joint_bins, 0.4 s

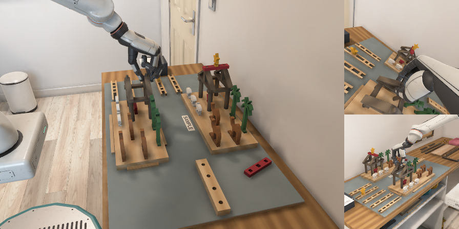R joints -21 0 120 -37 30 35, 584 171 192, 2 0 -100, 100 1 2, 15, tips 21 48 176, 33 84 178, 9 84 178, -15 60 80, -31 59 73. Torso joints 501. Base. Camera 472 -778 630, 18 82 -54, 97 -22 -1

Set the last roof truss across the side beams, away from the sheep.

128 128 128 128 128 128 51 126 108 132 129 142 130 129 142 131 128 127 130 128 127 130 128 128 128 128
